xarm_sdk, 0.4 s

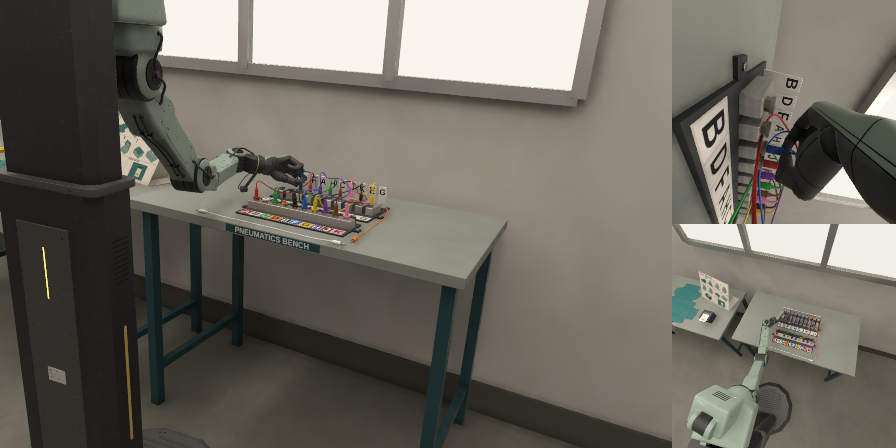R 852 -102 937, 10 -93 -37, 98 2 20, 0, tips 21 47 127, 25 66 130, 8 53 79, -13 50 70. Base. Camera -903 -837 1400, 90 31 -31, 34 -94 7
arm.set_servo_cartesian([852.2, -102.1, 937.1, 151.3, 65.3, 65.0])
arm.set_gripper_position(0)
arm.move_thumb(20.6, 46.7, 127.1)
arm.move_index(24.8, 66.1, 130.2)
arm.move_middle(8.4, 53.2, 78.9)
arm.move_ring(-13.3, 50.1, 70.4)
base.move(0.0, 0.0, 0.0)

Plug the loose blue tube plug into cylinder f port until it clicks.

arm.set_servo_cartesian([850.4, -102.2, 935.6, 151.6, 65.7, 65.3])
arm.set_gripper_position(88)
arm.move_thumb(22.1, 35.4, 129.1)
arm.move_index(23.1, 78.2, 131.0)
arm.move_middle(7.4, 52.3, 89.3)
arm.move_ring(-13.3, 48.7, 79.5)
